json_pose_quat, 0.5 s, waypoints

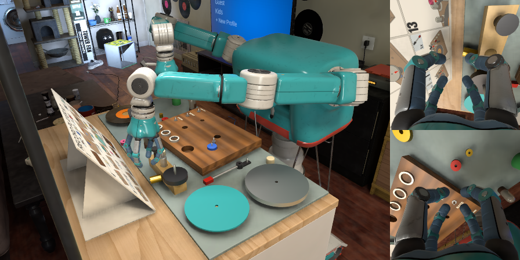R 426 -202 133, 1 0 -100, -100 5 -1, 28, tips 0 -21 123, 20 0 123, 0 21 123, -21 0 123. L 657 92 95, 15 5 -99, -71 -69 -15, 43, tips 0 29 123, 28 0 123, 0 -27 123, -27 0 123. Base. Camera 883 797 584, -42 -76 -49, -86 52 -6
{"right": {"position": [0.426, -0.202, 0.133], "rotation": [0.002, -0.688, 0.726, -0.002], "gripper": 0.028, "thumb": [0.000, -0.021, 0.123], "index": [0.020, 0.000, 0.123], "middle": [0.000, 0.021, 0.123], "ring": [-0.021, 0.000, 0.123]}, "left": {"position": [0.657, 0.092, 0.095], "rotation": [0.054, -0.917, 0.391, -0.061], "gripper": 0.043, "thumb": [0.000, 0.029, 0.123], "index": [0.028, 0.000, 0.123], "middle": [0.000, -0.027, 0.123], "ring": [-0.027, 0.000, 0.123]}, "base": [0.000, 0.000, 0.000]}

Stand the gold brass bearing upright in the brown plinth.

{"right": {"thumb": [0.000, -0.020, 0.123]}, "left": {"position": [0.658, 0.093, 0.060], "rotation": [0.056, -0.907, 0.414, -0.055], "gripper": 0.042, "thumb": [0.000, 0.027, 0.123], "middle": [0.000, -0.028, 0.124], "ring": [-0.027, 0.000, 0.124]}}
